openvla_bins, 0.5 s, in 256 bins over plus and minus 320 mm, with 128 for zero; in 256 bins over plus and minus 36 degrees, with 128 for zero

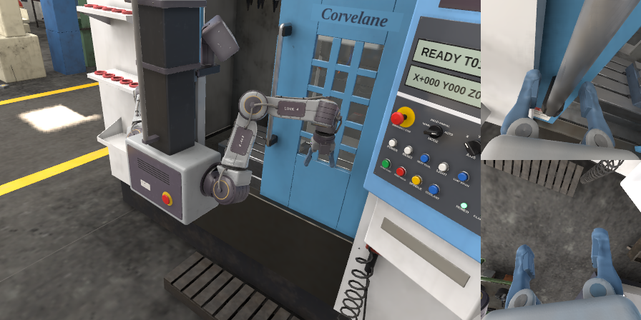R 269 10 1129, -2 83 55, 100 5 -4, 72. L -305 -336 1839, 43 -7 90, 88 28 -39, 48. Base. Camera 1039, 6 -87 -48

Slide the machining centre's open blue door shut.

128 128 128 128 128 128 255 129 128 129 128 128 128 28 128 128 128
